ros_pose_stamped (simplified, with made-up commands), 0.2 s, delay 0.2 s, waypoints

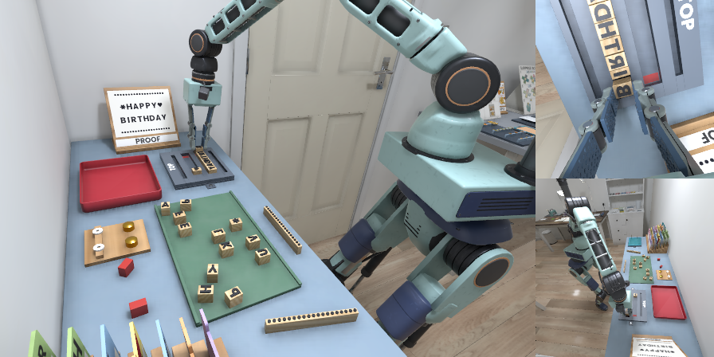R 557 -344 51, 8 4 -100, 95 29 9, 23. Base. Camera 546 547 427, -21 -85 -48, -98 19 9
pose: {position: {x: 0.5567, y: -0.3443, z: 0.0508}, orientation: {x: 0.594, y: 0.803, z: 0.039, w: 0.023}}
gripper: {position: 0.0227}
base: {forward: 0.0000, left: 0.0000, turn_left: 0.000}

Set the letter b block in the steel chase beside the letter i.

pose: {position: {x: 0.5568, y: -0.3413, z: 0.0457}, orientation: {x: 0.595, y: 0.803, z: 0.018, w: 0.007}}
gripper: {position: 0.0129}
base: {forward: 0.0000, left: -0.0007, turn_left: 0.000}
